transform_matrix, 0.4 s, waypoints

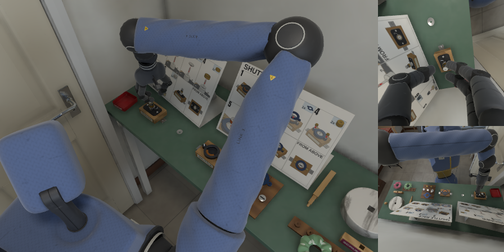R 629 168 165, 20 14 -97, -73 68 -6, 23, tips 0 -25 176, 15 21 177, -15 21 177. Base. Camera -47 -351 930, 57 32 -76, 42 -90 -6
matrix: -0.648 -0.735 0.201 0.629 -0.724 0.676 0.137 0.168 -0.237 -0.057 -0.970 0.165; gripper: 0.023; thumb: 0.000 -0.025 0.176; index: 0.015 0.021 0.177; middle: -0.015 0.021 0.177
base: 0.000 0.000 0.000

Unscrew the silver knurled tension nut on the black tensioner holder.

matrix: -0.917 -0.382 0.118 0.649 -0.375 0.924 0.075 0.194 -0.138 0.024 -0.990 0.162; thumb: 0.000 -0.024 0.177; index: 0.015 0.023 0.178; middle: -0.015 0.022 0.178
